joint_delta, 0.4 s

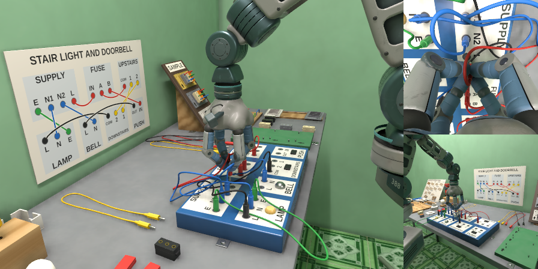R joints -14 52 15 118 0 47 42, 485 -167 96, 0 0 -100, 18 -98 0, 4, tips 0 -13 152, 11 0 152, 0 11 152, -12 0 153. Torso joints 572. Base. Camera 651 449 396, -16 -93 -33, -98 18 -5

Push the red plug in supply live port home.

R490502495514500492507496t500524483i463500466m500464468r538500466 B500500500
